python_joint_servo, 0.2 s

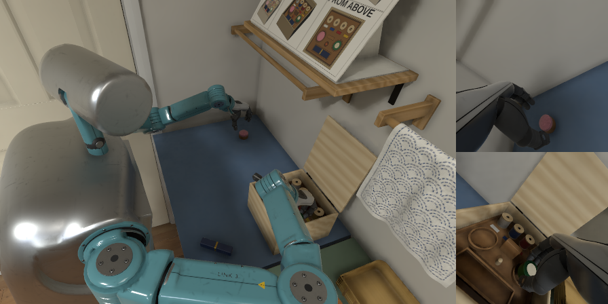R joints 100 39 -97 110 46 -77 84, 578 -151 108, 4 -2 -100, 100 -9 5, 31, tips 16 24 124, 21 69 125, 4 71 125. L joints 55 38 -28 94 22 -82 41, 651 346 108, 13 5 -99, -94 -32 -14, 61, tips 15 -9 124, 21 -85 125, 4 -85 125. Torso joints 209. Base. Camera 164 -501 807, 33 67 -67, 90 -43 2
right.servo_j([1.753, 0.674, -1.688, 1.921, 0.800, -1.342, 1.460])
right.gripper.move(0.031)
right.move_thumb(0.016, 0.024, 0.124)
right.move_index(0.021, 0.069, 0.125)
right.move_middle(0.004, 0.071, 0.125)
left.servo_j([0.961, 0.667, -0.487, 1.648, 0.378, -1.429, 0.716])
left.gripper.move(0.061)
left.move_thumb(0.015, -0.009, 0.124)
left.move_index(0.021, -0.085, 0.125)
left.move_middle(0.004, -0.085, 0.125)
torso.move(0.209)
base.move(0.000, 0.000, 0.000)

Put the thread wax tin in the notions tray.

right.servo_j([1.750, 0.673, -1.689, 1.919, 0.795, -1.340, 1.462])
right.gripper.move(0.016)
right.move_thumb(0.017, 0.038, 0.121)
right.move_index(0.021, 0.059, 0.123)
right.move_middle(0.004, 0.068, 0.124)
left.gripper.move(0.062)
left.move_thumb(0.015, -0.008, 0.124)
